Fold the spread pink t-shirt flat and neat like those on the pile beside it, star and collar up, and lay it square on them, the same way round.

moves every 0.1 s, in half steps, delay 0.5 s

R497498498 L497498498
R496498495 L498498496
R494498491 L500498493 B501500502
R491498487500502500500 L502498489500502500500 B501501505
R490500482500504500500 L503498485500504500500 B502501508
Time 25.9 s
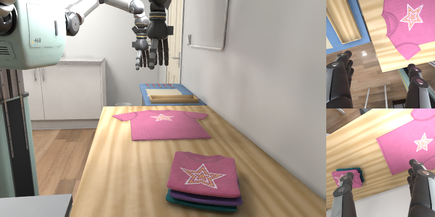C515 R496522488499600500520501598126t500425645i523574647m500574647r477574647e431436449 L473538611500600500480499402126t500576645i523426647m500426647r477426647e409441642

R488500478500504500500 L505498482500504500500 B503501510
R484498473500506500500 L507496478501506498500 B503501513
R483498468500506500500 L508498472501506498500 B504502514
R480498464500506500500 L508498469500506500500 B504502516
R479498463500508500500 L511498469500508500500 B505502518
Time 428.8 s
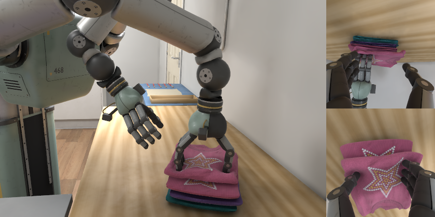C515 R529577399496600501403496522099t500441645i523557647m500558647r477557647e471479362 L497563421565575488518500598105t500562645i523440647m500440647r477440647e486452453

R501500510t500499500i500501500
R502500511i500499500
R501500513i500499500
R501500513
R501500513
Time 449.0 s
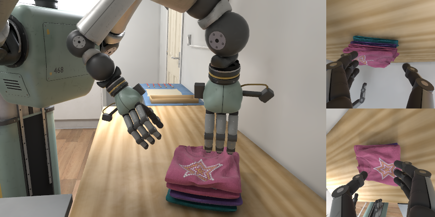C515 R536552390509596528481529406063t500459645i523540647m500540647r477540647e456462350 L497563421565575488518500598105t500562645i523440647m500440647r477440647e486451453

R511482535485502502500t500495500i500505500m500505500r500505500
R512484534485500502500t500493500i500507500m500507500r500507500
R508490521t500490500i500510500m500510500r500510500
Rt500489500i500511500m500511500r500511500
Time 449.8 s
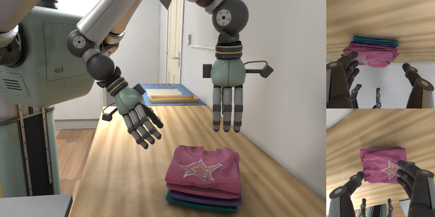C515 R542546403507600507480509402083t500449645i523550647m500550647r477550647e465456373 L497563421565575488518500598105t500562645i523440647m500440647r477440647e486451453

hold
hold
R495506504499516502500t500499500i500499500m500499500r500499500
R490514508499530502500t500501500
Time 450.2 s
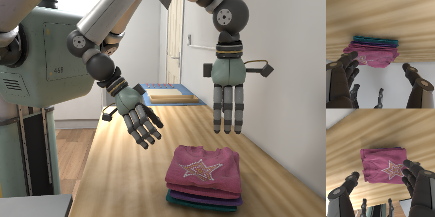C515 R542546402507599508480509402110t500436645i523564647m500564647r477564647e465456373 L497563421565575488518500598105t500562645i523440647m500440647r477440647e486451453

R491518511499534502500t500503500i500501500m500499500r500501500
R492516509499534502500t500506501i500499500m500499500r500499500
R491516511500534504500t500501500i500498500m500498500r500498500
R489516510500534504500i500499500m500499500r500499500
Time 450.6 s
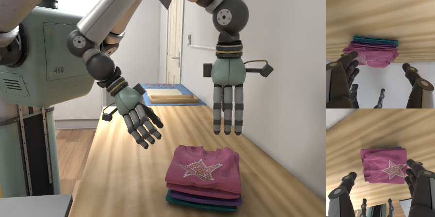C515 R542546402507600507476508403118t500432645i523568647m500568647r477568647e465456373 L497563421565575488518500598105t500562645i523440647m500440647r477440647e486451453

R491516511501534503500t500504501i500498501m500497501r500498501
R492518509501534503500t500501500i500498500m500498500r500499500
R492518509499534502500t500501499i500497499m500497499r500497499
R491516511498534503500t500501499i500497499m500497499
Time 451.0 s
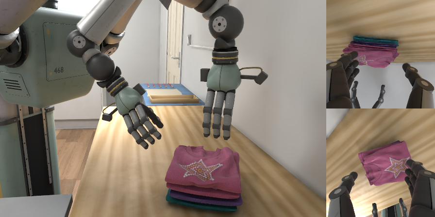C515 R540551404506600504449507414112t500435646i523566647m500565647r477566647e467459372 L497563421565575488518500598105t500562645i523440647m500440647r477440647e486451453

R489516510500534504500i500498499r500497499
R490516508501534503500t500502500i500499500m500499500r500499500
R492516509501534503500t500499500i500499500m500499500r500499500
R492516509499534502500t500502500i500497500m500498500r500497500
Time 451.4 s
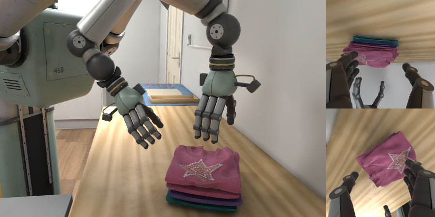C515 R539554406505600503430506429108t500436646i523563647m500562647r477564647e469463372 L497563421565575488518500598105t500562645i523440647m500440647r477440647e486451453

R491518511498534503500r500498500e508512510
R489518510500534504500t500501500i500499500
R492516509501534503500t500501500i500499500
R492516509501532503500t500503501i500497501m500497501r500497501
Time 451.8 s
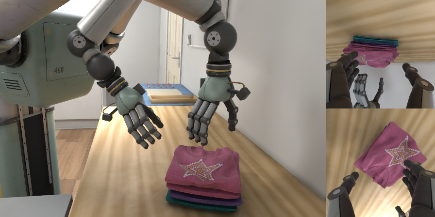C515 R537558408503600502414503449105t500438645i523561646m500561646r477562647e471467372 L497563421565575488518500598105t500562645i523440647m500440647r477440647e486451453

R490516508499534502500t500500499i500498500m500498500r500498500
R490516508499534502500t500503500i500497500m500497500r500496500
R490516508500534504500t500502500i500499500m500499500r500499500e508512510
R492516509500534504500t500506500i500497500m500497500r500497500e506504513
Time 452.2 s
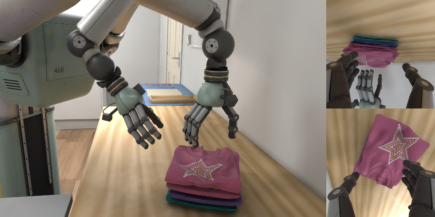C515 R536562410501600501404501473102t500439645i523559646m500559646r477560646e472470373 L497563421565575488518500598105t500562645i523440647m500440647r477440647e486451453

R492516509499534502500t500501500i500498500m500498500e506508509
R492516509501530503500i500499500m500499500r500499500
R496514507501518503500t500499500i500501500m500501500
R500512504500506500500t500499500i500502500m500502500r500502500
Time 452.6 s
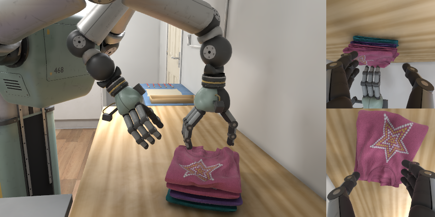C515 R534566411498600500400498499097t500441645i523556647m500556647r477556647e474473373 L497563421565575488518500598105t500562645i523440647m500440647r477440647e486451453

R501512503
R501512503t500499500i500502500m500502500r500502500
R501512503t500498500m500502500
R502512504
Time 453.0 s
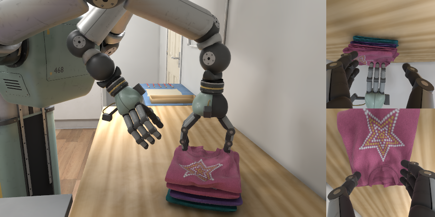C515 R533570413496600500402496520095t500442645i523555647m500555647r477555647e475475374 L497563421565575488518500598105t500562645i523440647m500440647r477440647e486451453

R502510504t500498500i500502500m500502500r500502500
R501510503
R501512503t500497500i500503500m500502500r500503500
R501512503m500502500
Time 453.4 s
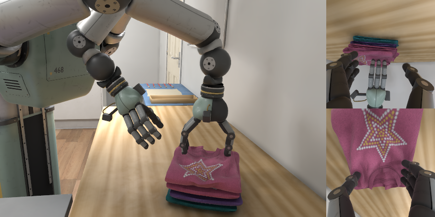C515 R533573413497600500402497520098t500441645i523557647m500557647r477557647e476477375 L497563421565575488518500598105t500562645i523440647m500440647r477440647e486451453

Rt500498499
Rt500498499
hold
hold
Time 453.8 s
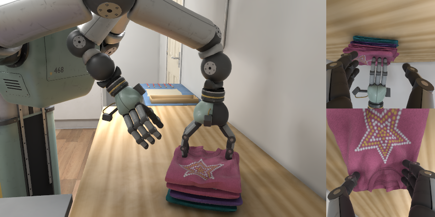C515 R534576414497600500402497520101t500440645i523559647m500559647r477559647e477479375 L497563421565575488518500598105t500562645i523440647m500440647r477440647e486451453

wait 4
R499500502
R499502502
hold
R497502501
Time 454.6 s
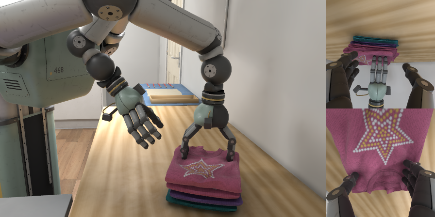C515 R534577414497600500402497520104t500438645i523560647m500560647r477560647e477479376 L497563421565575488518500598105t500562645i523440647m500440647r477440647e486451453

Ri500501500m500501500r500501500
R499500502
R501500506
R501502506
R500502507t500498501i500501500m500501500r500501500
R500500507
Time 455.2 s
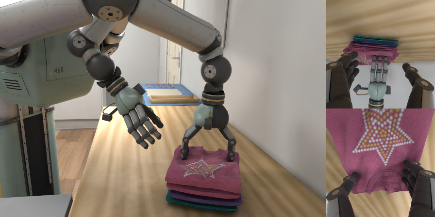C515 R534577414497600500402497520105t500438645i523560647m500560647r477560647e477480376 L497563421565575488518500598105t500562645i523440647m500440647r477440647e486451453

R502500508i500501500
R502500508t500498500i500501500m500501500r500501500
R502502508i500501500m500502500
R502500508t500498500i500501500r500502500
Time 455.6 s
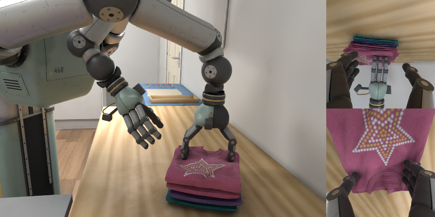C515 R535577415497600500402497520106t500437645i523561647m500561647r477561647e477480377 L497563421565575488518500598105t500562645i523440647m500440647r477440647e486451453

R502500508t500497500i500501500
Ri500502500m500501500
R500502507t500498499m500501500r500501500
R502500508
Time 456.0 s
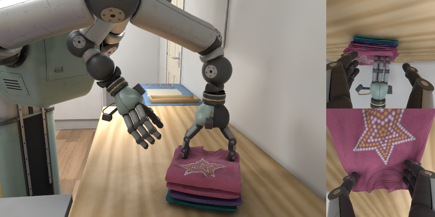C515 R535577416497600500402497520109t500436645i523562647m500562647r477562647e478480378 L497563421565575488518500598105t500562645i523440647m500440647r477440647e486451453

R502500508t500498499i500501500m500501500r500501500
R500500507i500501500
R500500507m500501500
hold
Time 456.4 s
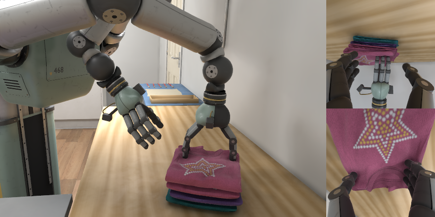C515 R536577417497600500402497520112t500433645i523564647m500564647r477563647e478481379 L497563421565575488518500598105t500562645i523440647m500440647r477440647e486451453

Ri500501499
Rt500501500m500500499
Rt500501501
R499500502
